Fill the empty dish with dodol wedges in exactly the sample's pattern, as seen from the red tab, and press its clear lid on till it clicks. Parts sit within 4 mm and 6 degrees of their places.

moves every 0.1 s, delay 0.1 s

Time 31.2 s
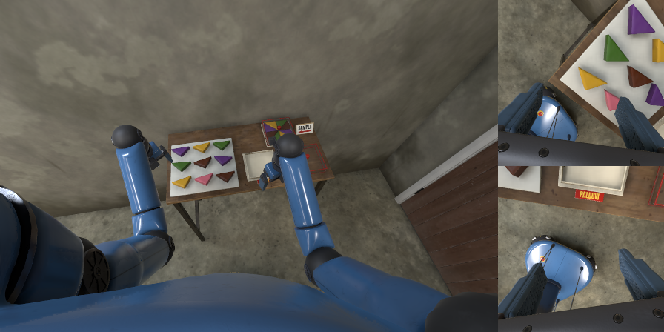C557 R524677348493600507588503548094e548645271 L414677361501599516574488567094e440646281

hold
R500503500 L500503500
R500510500e500509500 L500510500e500509500
R500518499e500518500 L500517499e500518500
R500521499e500522499 L500521500e500522500
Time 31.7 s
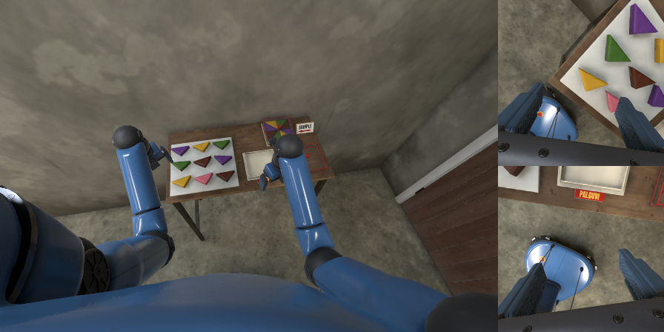C557 R524678348493600506588503548094e548644271 L414678362501599516574488567094e440645281

R500520500e500521500 L500521501e500521500
R500516500e500519501 L500516500e500520501
R500508500e500511501 L500507499e500512501
L500501500
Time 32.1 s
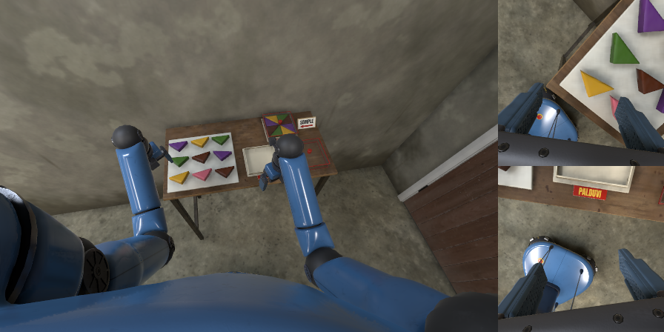C557 R524677347493600506588504548094e548645271 L414677361501599516574489567094e440646281

hold
hold
hold
R504499500502500501460 L504499496501499502462
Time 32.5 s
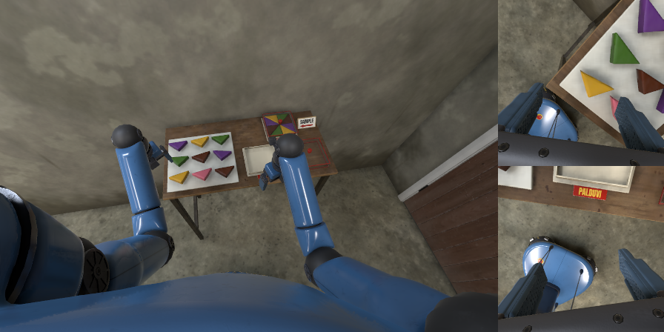C557 R524677348492600507588503548094e548645271 L414677362501599516574488567094e440646281

R509497499505501502460 L508497493503499504500
R514495498507501504460 L511494489505498506500
R517494498510501505500 L515493485507497508500
R522493498512501506500 L518491482508497510500
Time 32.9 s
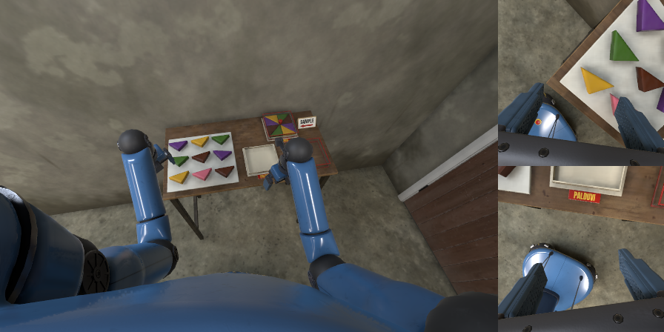C557 R529676347488598515588503547087e551647267 L418676358493597522573490568086e443648275

R525492498514501506460 L521490480509496512500
R526492499515502506472 L522490479510496512500
R525492499515502507500 L521491479510496512500
R525492498514501507500 L521491479509496512500
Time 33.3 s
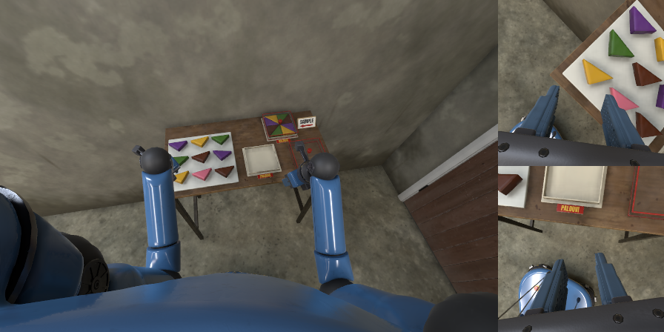C557 R539672347479591536589502546038e555650254 L427671349474590534570493571056e449651259

R526492498514501506500 L521491479509497513500
R525492499515501506500 L521491480509497513500
R525492499515501507500 L521491480509497512500
R525492498515502507500 L521491480509497512500
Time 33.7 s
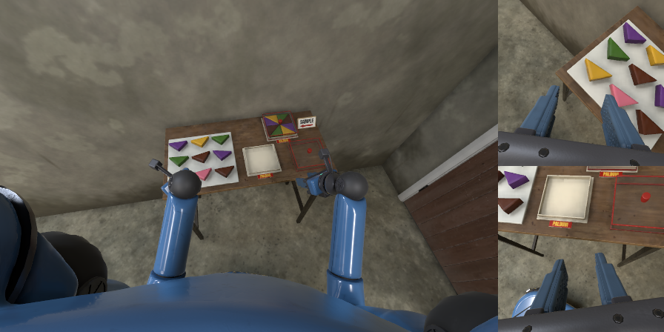C557 R551669346471578555589501545038e556651241 L437667340455578545567496574056e447650243

R525493498514502506500 L520491480508497513500
R522494499512501505500 L517492483507498511500
R518495500510501504500 L514494486506498509500
R512497500507501503500 L510496491504498506500
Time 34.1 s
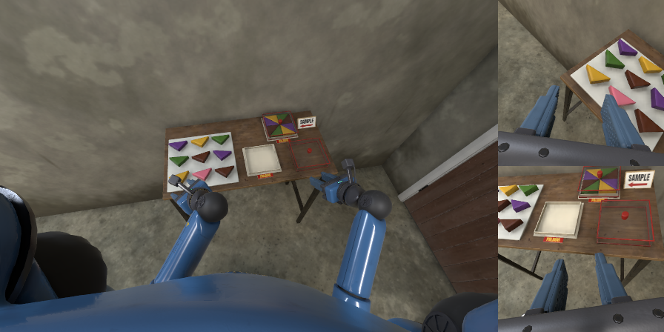C557 R561665346466563570590501544038e554651233 L445663332441562551565499576056e439649237

R507498499505501502500 L507498494502499504500
R504498500 L503499497
R501499500
L500499500500500500500
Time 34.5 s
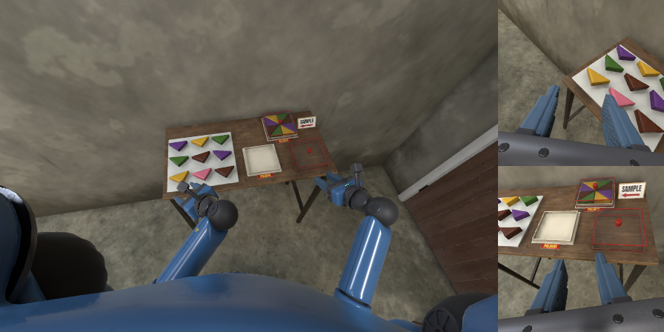C557 R564664345465557574590500543038e552650231 L448662329437557552564500577056e436649238

hold
L500500500
B503497503
B509491507
B516484512
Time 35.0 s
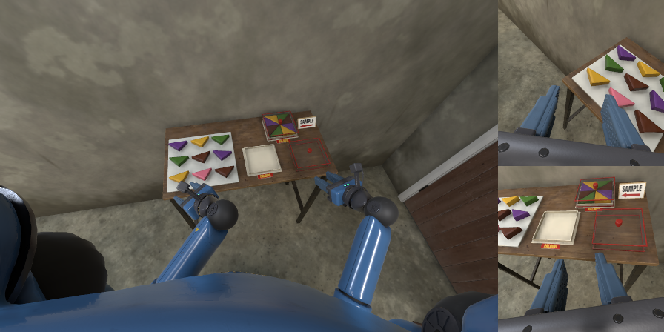C557 R564664345465557574590500543038e552650232 L448662330437557553564500577056e437649239

B522479516
B527474521
B532469525
R501501501 B535466527
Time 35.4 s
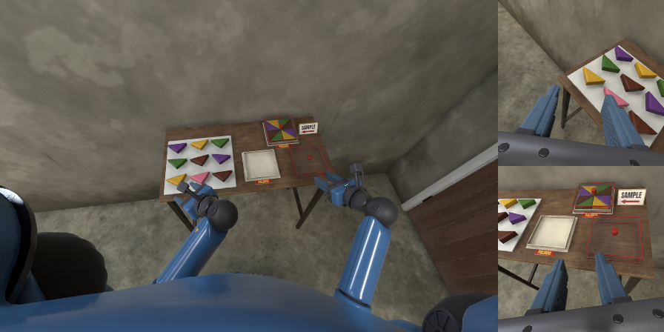C557 R564664345465557574591500543038e552650232 L448662330437557553564500577056e437649239

B538464529
B540462531
B541461532
B541461532
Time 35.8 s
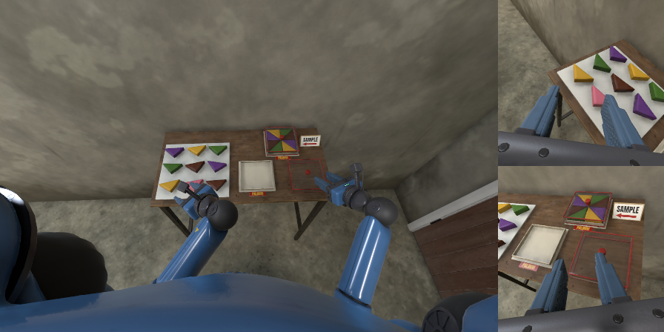C557 R564664346465557574590500543038e552650232 L448662330437557553564500577056e437649239

B540462531
B538465529
B534468527
B530471524
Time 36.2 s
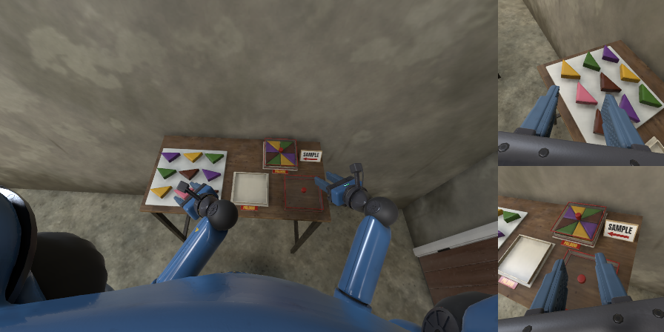C557 R564665345465558574590500543038e551650231 L448662329437557552564500577056e435649238

B525475520
B520481515
B513487510
B507493506
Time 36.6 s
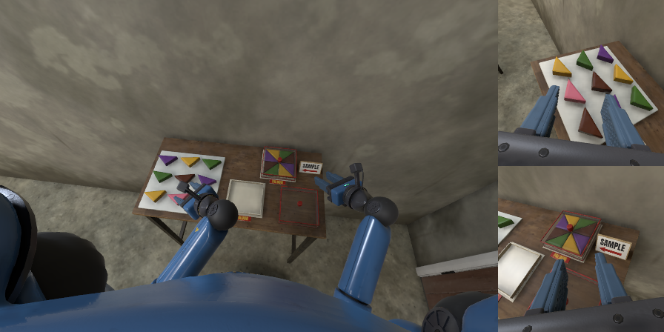C557 R564665345465558574590501543038e551650231 L448662329437557552564500577056e436648238

hold
hold
hold
hold
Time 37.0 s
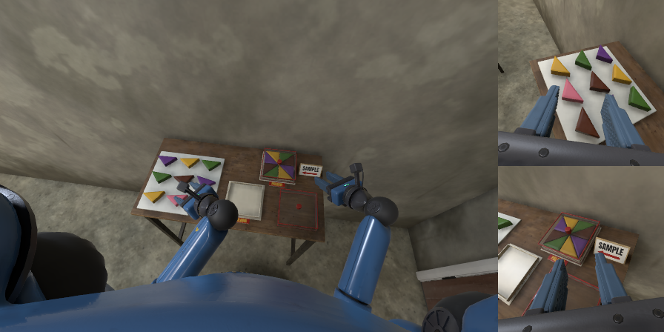C557 R564665345465558574590500543038e552650231 L448662329437557552564500577056e436649238

hold
hold
hold
hold
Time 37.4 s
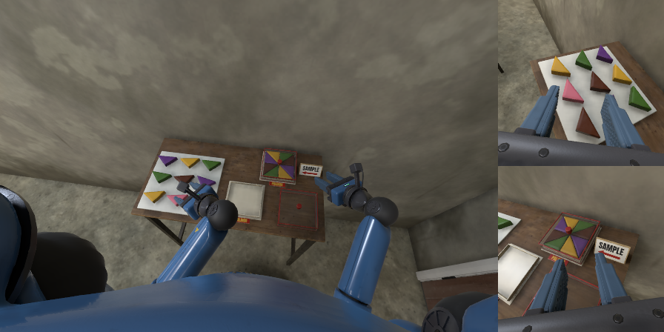C557 R564665345465558574591500543038e552650231 L448662329437557553564500577056e436648238

hold
L500503501500498500500
L500508502500495500500
L500514504500492500500
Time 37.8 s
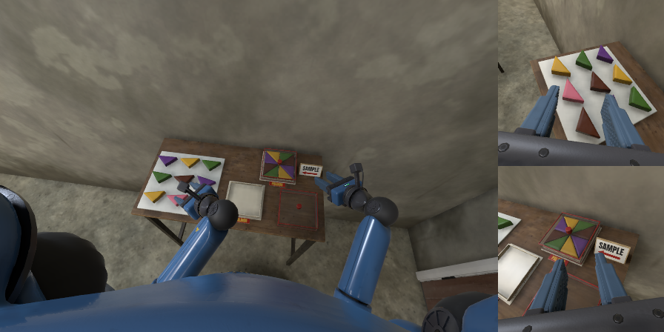C557 R564665345465558574590500543038e552650232 L448663330437557552563500577056e437649239

L500519505499490499500
L500524506499488499500
L500529507500486499500
L500531508500485499500
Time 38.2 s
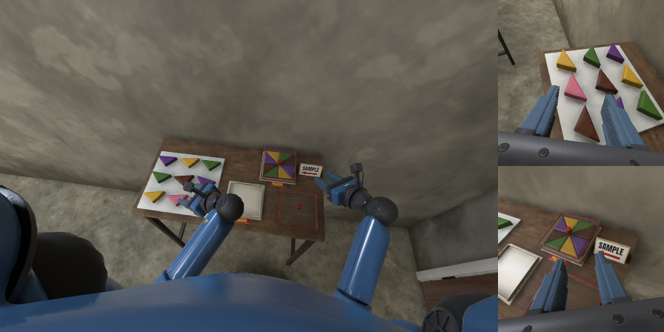C557 R564665345465558574591500543038e552650231 L448671332430558541551500586056e442650244

L500531507499484499500
L500530507499484499500
L500530507500485499500
L500527506500488499500
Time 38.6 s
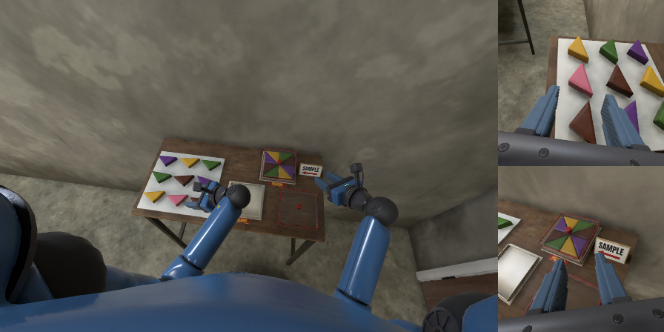C557 R564665345465558574591500543038e552650231 L448685335423559523529500596056e449651255

L501521505500490499500
L501515503500493499500
L500510502500496499500
L500505501500498499500
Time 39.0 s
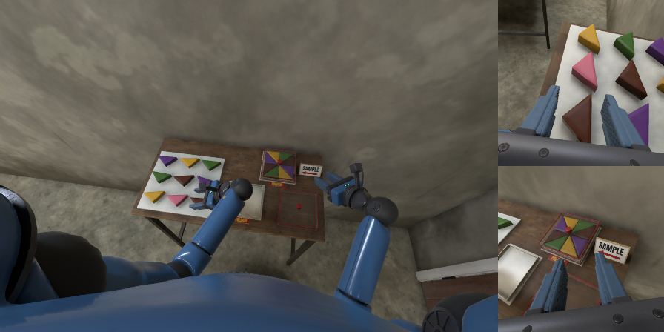C557 R564665345465558574591500543038e552650231 L448695337420560510513500599056e454650263

hold
hold
L501507499500499500500
L503514499500498500500
